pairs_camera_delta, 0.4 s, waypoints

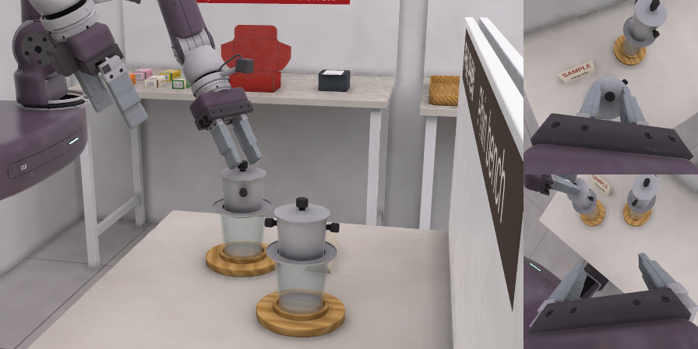R -197 -91 989, 33 78 53, 59 27 -76, 94. L -31 -29 1249, 41 89 -20, -75 20 -63, 35. Base. Camera 521, 0 -96 -28

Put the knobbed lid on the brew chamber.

R: position x=-1 y=+0 z=+0 rotation rx=+0.0 ry=+0.0 rz=-0.1 | L: position x=+38 y=-67 z=+22 rotation rx=+0.0 ry=+0.0 rz=+0.1 | base forward=+0 left=+0 turn_left=+0.0
